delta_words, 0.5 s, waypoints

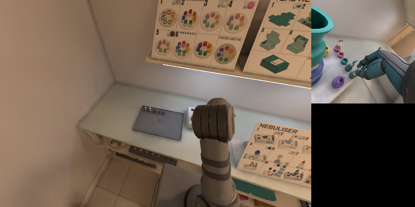R 429 609 397, 1 99 14, 97 -4 22, 6, tips 12 29 105, 21 47 106, 5 49 105. Base. Head 17 49. Camera 734, 0 75 66, 100 0 0

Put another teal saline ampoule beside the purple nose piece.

R down 16 near 1 cw 1 close 6t502510497i499495498m499495498 B500500500
